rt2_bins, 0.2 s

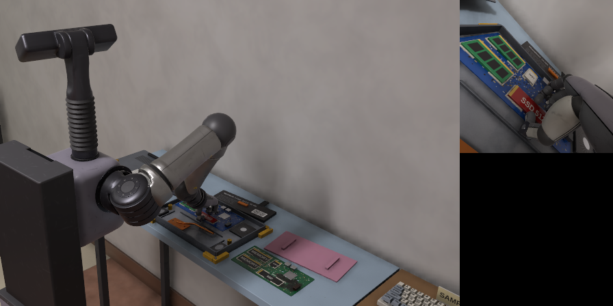R 485 -18 15, 13 9 -99, 99 -7 13, 9, tips 15 24 90, 15 54 92, 5 37 54, -8 35 48. Base. Camera -699 -1060 991, 70 57 -43, 64 -77 3

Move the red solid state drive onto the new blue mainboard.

0 128 128 128 128 128 128 255 128 128 128 128 128 128 128 128 128 128 128 128 128 128 128
